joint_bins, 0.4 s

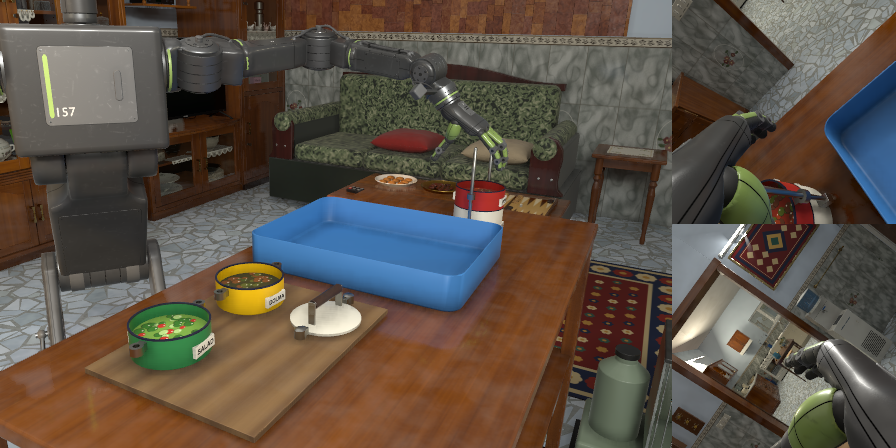R joints 19 16 18 125 76 -62 63, 466 -175 386, 19 97 14, 98 -20 7, 96, tips 15 -12 123, 21 106 124, 4 106 125, -13 107 122, -28 104 102. L joints 70 109 -80 80 86 -47 9, 290 747 181, -7 8 -99, -82 -57 1, 96, tips 15 28 114, 21 -121 115, 4 -122 116, -13 -122 112, -28 -118 91. Torso joints 425. Base. Camera 1311 -52 459, -86 41 -32, 42 91 2

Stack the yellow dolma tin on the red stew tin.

128 128 128 128 128 128 128 255 128 128 128 128 128 128 128 128 128 128 128 128 128 128 128 118 110 145 167 82 109 197 254 128 128 128 128 128 128 128 128 128 128 128 128 128 128 128 128 128 128 128
